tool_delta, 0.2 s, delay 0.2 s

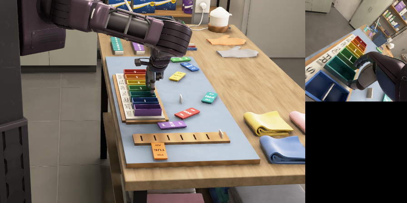R 31 691 1665, 0 100 0, -15 0 99, 42, tips 13 12 104, 20 66 105, 5 67 105, -9 36 48, -18 35 44. Base. Camera 773, 2 41 91, 100 -5 0

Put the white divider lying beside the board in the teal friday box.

R500500488500500500499t500501500i500500500m500499500r500497505l501498503 B500500500
